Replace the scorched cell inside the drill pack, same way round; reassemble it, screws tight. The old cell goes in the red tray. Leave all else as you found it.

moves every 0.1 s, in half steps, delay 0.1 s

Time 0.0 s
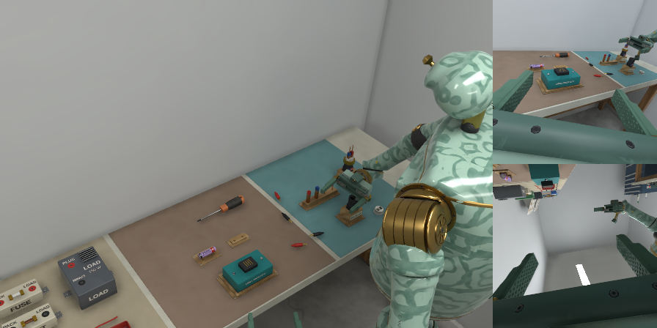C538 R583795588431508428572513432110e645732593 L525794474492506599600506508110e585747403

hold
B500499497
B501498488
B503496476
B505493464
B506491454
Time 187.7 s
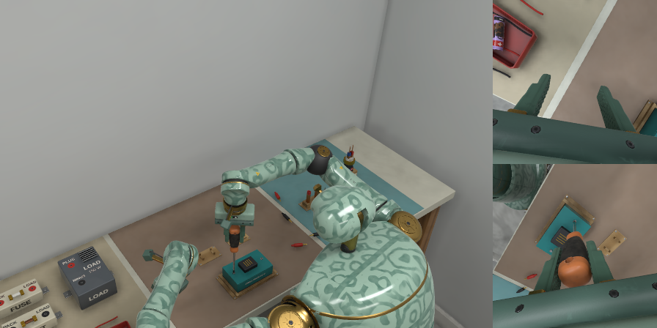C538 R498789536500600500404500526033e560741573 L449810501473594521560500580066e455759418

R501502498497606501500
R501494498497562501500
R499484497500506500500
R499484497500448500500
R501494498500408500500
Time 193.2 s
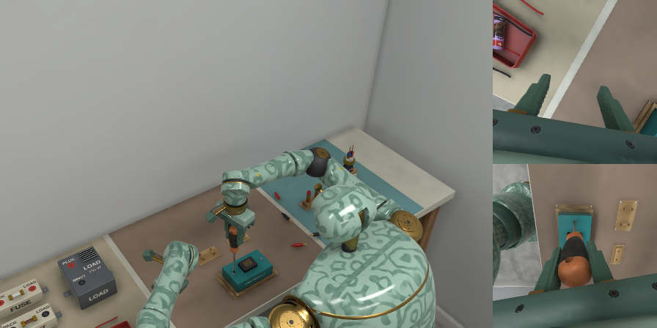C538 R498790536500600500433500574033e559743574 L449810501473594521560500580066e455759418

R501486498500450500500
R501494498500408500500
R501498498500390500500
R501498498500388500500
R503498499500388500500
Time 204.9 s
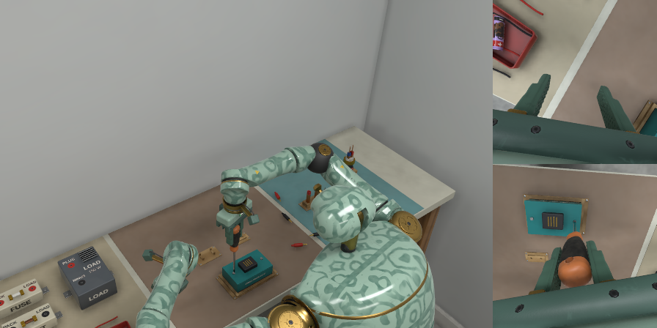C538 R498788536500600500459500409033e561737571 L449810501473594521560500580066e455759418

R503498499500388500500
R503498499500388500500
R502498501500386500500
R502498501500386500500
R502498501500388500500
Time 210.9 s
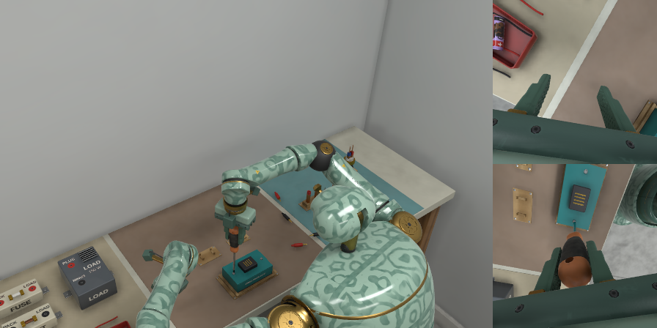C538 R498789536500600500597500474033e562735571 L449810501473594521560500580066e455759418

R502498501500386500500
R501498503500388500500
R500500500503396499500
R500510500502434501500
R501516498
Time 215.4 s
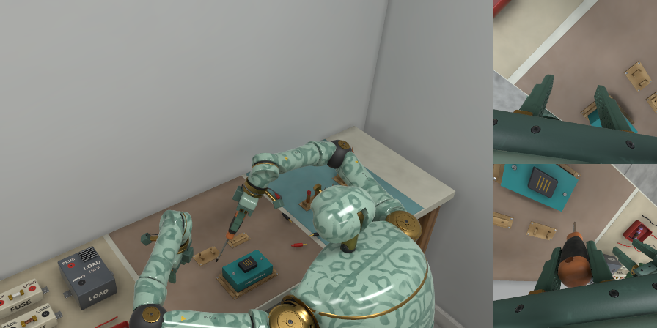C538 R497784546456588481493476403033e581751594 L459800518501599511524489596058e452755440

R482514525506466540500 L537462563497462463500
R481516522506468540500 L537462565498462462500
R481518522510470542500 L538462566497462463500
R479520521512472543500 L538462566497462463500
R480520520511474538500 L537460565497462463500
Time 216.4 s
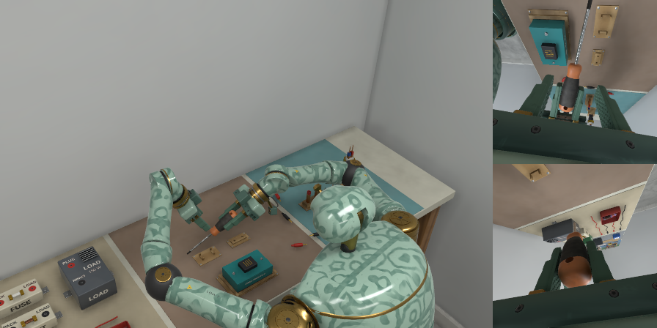C538 R489792555425557467540500409033e595775601 L475783549548585522459500591058e456757468

R501498498 L501498498500500500500
hold
hold
L506506501
L514516504
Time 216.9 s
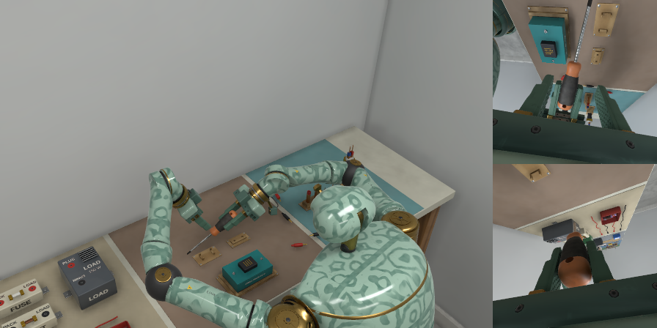C538 R489792555425558467540500409033e595775601 L476783549548585522459500591058e456757468

L523528508
L529538509500502500500
L529540509
L525538509
L521532507
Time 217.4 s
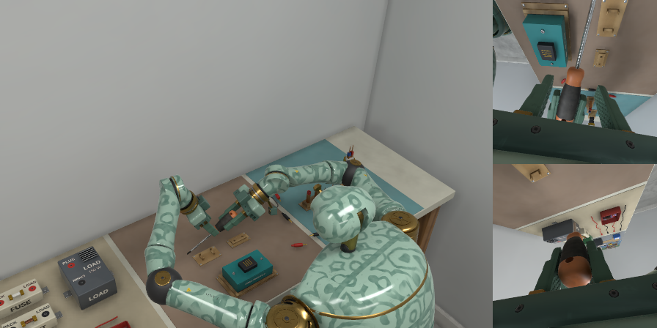C538 R489792555425558467540499409033e595775601 L483793552548585521460500592058e456763469

L517528506
L512518503
L506508501
L503502499
hold
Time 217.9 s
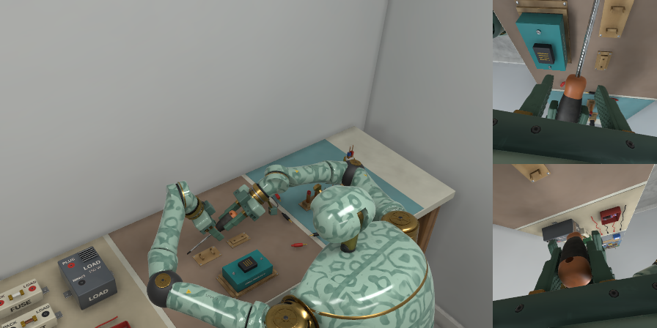C538 R489792555425558467540499409033e595775601 L485798553548585521460500592058e456766470

hold
L501498498500500500460
L501498498500500500460
L503498499500500500460
L502500501500500500473
hold
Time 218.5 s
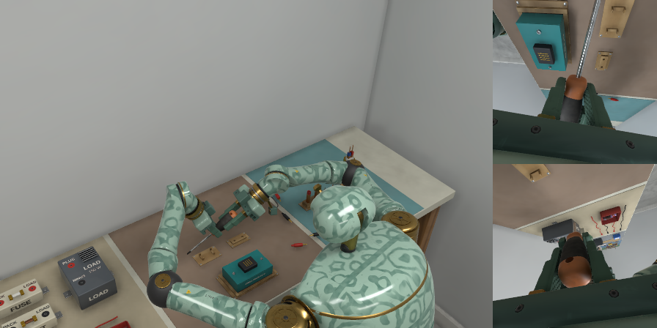C538 R489792555425558467540499408033e595775601 L485798553548585521460500592026e456766470

hold
L501498498
hold
hold
hold
R501498498500500500525
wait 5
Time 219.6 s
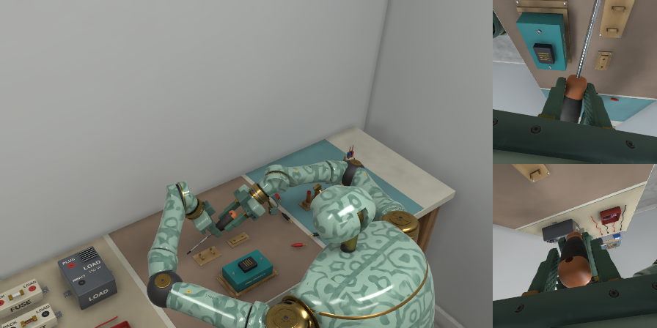C538 R489792555425558467540499408058e595775601 L485798553548585521460500592026e456766470

R507494503
R518486508
R535474514
R550462520
R558460526501504498500 L489500491497496501500
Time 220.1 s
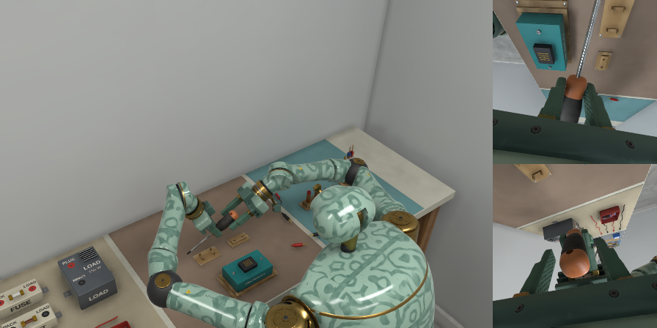C538 R494788557425558467540499408058e602773603 L485798553548585521460500592026e456766470

R560468532499510493500 L469502477494492504500
R556482536497522488500 L446506460490488508500
R550498540496534480500 L422508445486482511500
R548508544495542476500 L409508435483478514500
R549510546496544474500 L403506432481476513500
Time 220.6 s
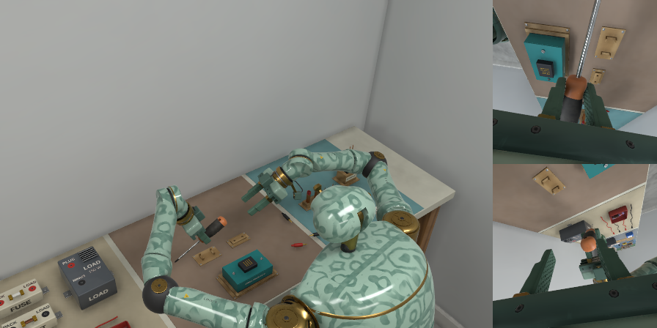C538 R509783568427565481520494402058e615766604 L471799543540590519449505586026e453763460

R551510547496544474500 L403506432483476514500
R551510547497544472500 L403506432484478517500
R552510545497544472500 L401504431484476517500
R552510545496546474500 L401502431484474515500
R555510544496546474500 L403502432486476516500
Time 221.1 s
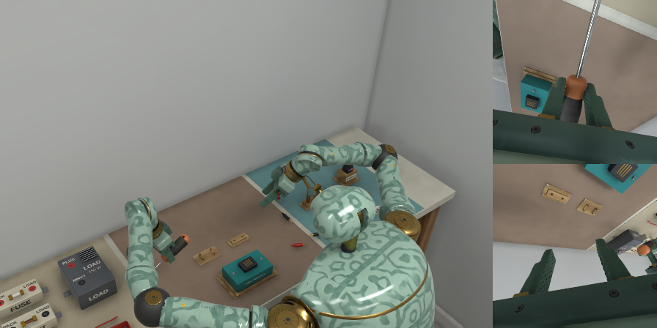C538 R523786581442581506476490403058e620759603 L444801524524596511430509571026e452758448

R555510544497544472500 L404500435486476516500
R554510542496542474500 L406500436488476517500
R552508541496542474500e507468494 L410498437490478517500
R542506532496534479500e504474495 L414498442490478517500
R527504519499522487500 L419496446491480516500
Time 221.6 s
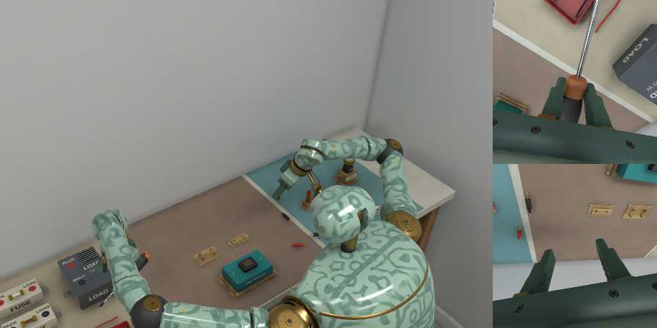C538 R538788592468593521439497421058e622752602 L419802506509600504415505553026e452756442

R513502510501512494500 L435496455494484513500
L453494468496488509500
R503498499501500498500 L473496481498492505500
L490498493
L498500499499500502500
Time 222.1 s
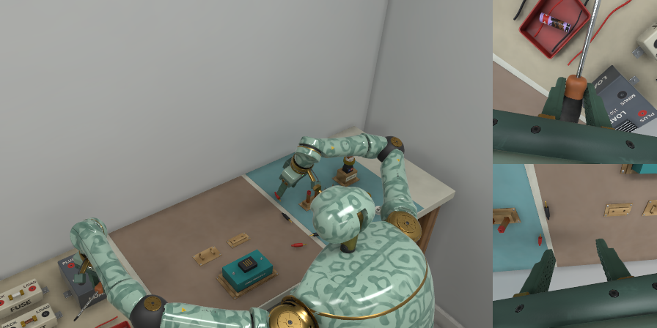C538 R540789594475594523433500426058e622751602 L405801497500600501409500542026e452755442

hold
hold
B501497497
B502490487
L504496502 B504480473
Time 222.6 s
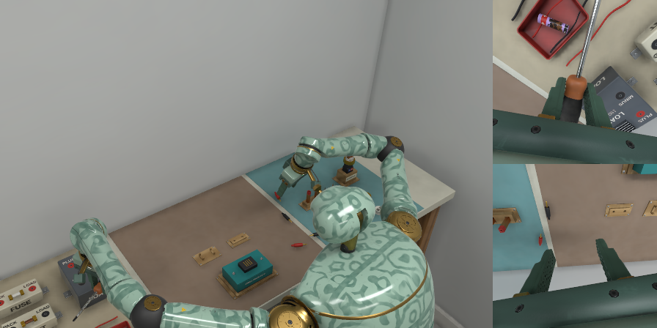C538 R541789595475594523432500426058e625751603 L406801499500600501409500542026e453755446

B506469459
B507460447
B507454438
B508449432
B509446429
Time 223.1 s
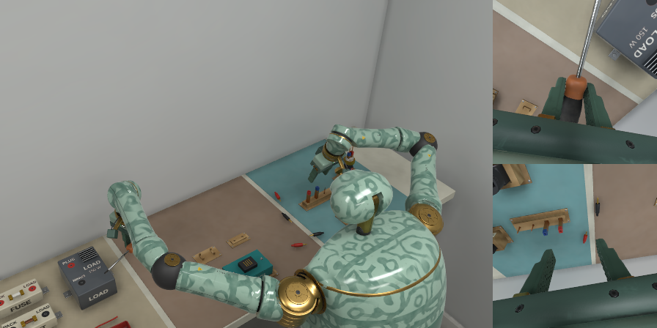C538 R580789618480594528420500441058e667751610 L428801550500600500419500559026e466755492

B509446429
B508449432
B507454438
L498498495 B507460447
B506468458
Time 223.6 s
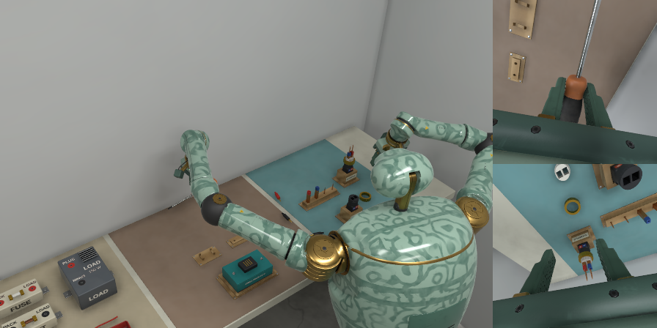C538 R638789637487594532407500463058e718751608 L474801610500600500437500578026e494755543

B504478471
B502489485
hold
hold
hold
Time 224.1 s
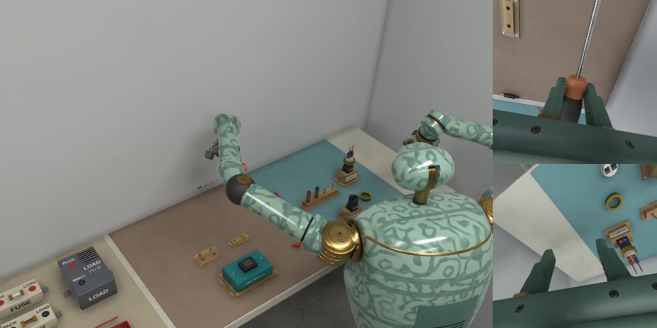C538 R655789640490594533405500470058e729751605 L489801624500600500443500582026e502755553

hold
hold
hold
L499502497
L501516498
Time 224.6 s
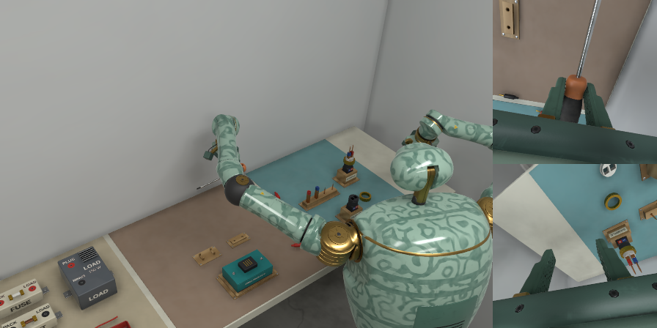C538 R655789640490594533405500470058e729751605 L489801624500600500443500582026e502755553

L501534498
L497560497
L497582497
L497590497
L497588497
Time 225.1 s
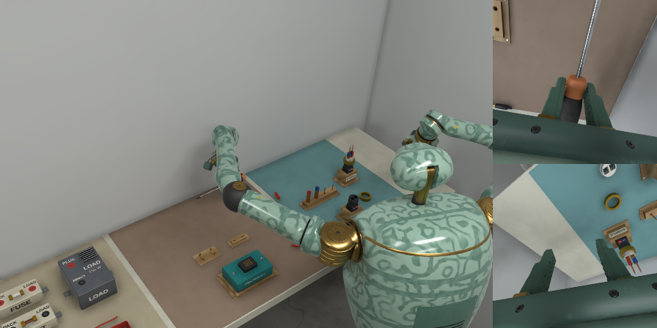C538 R655789640490594533405500470058e729751605 L489817624500600500443500582026e500764552

L499582497500500500500
L499572497
L501552498
L501532498
L501518498
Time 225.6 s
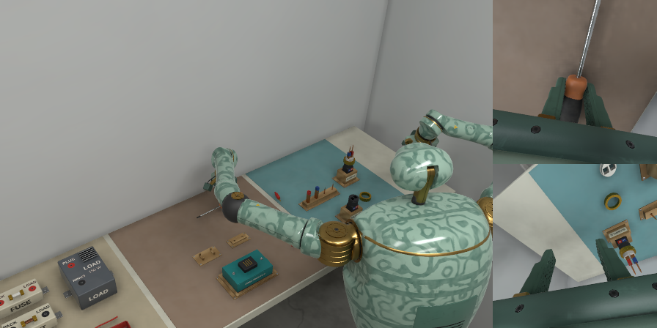C538 R655789640490594533405500470058e729751605 L488837623500600500443500582026e500773552

L501510498500500500524
hold
hold
hold
hold
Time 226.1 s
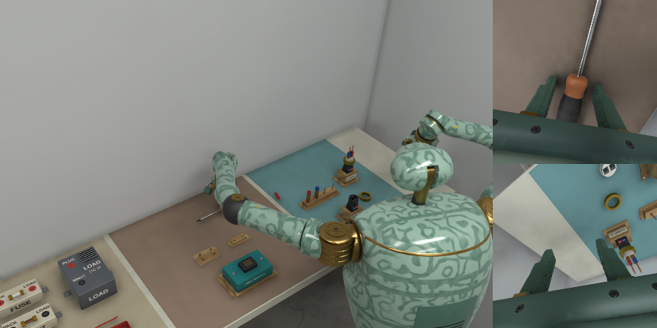C538 R655789640490594533405500470058e729751605 L488839623500600500443500582050e500773552

hold
L500490500
L500478500
L501460498
L501442498
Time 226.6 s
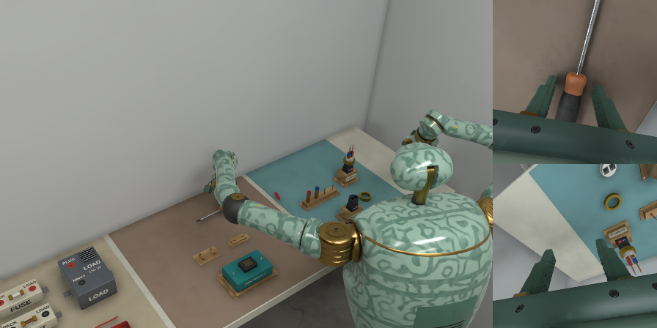C538 R655789640490594533405500470058e729751605 L488836623500600500443500582050e500771552

L500426500
L501416498
L501412498
L501416498
L500436500
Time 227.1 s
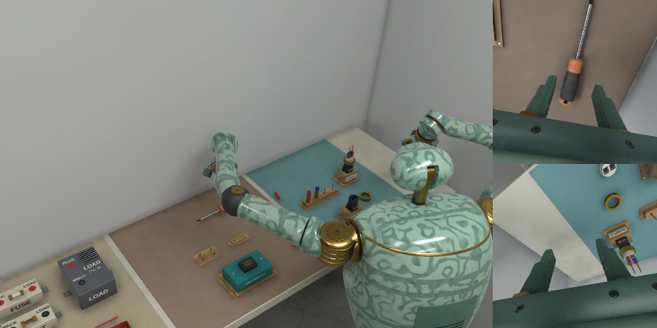C538 R655789640490594533405500470058e729751605 L488814623500600500443500582050e500761551

L500458500
L500478500
hold
L501500498
hold
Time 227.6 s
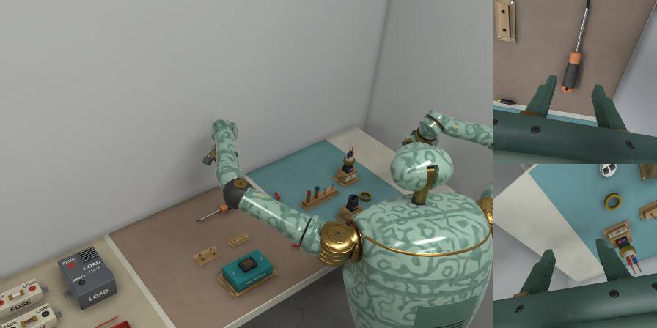C538 R655789640490594533405500470058e729751605 L488806623500600500443500582050e501758552

hold
hold
hold
hold
hold
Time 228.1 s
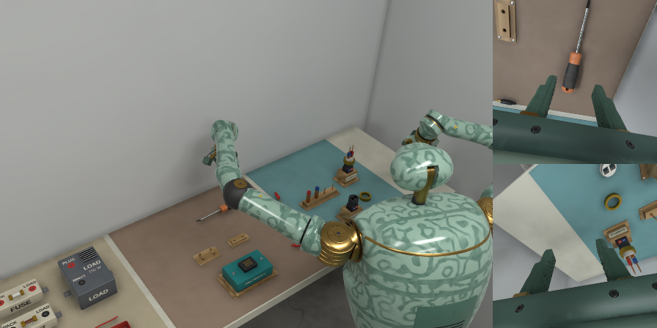C538 R655789640490594533405500470058e729751605 L488806623500600500443500582050e501758552

hold
hold
hold
hold
hold
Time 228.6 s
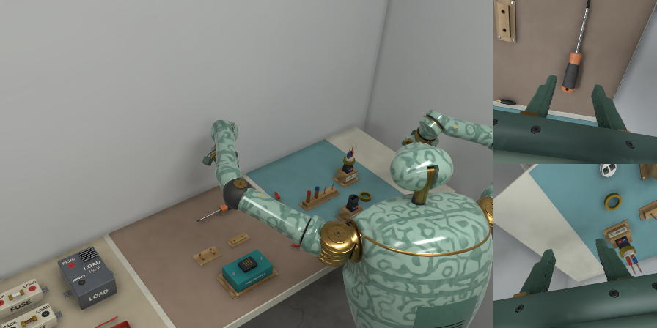C538 R655789640490594533405500470058e729751605 L488806623500600500443500582050e501758552

done
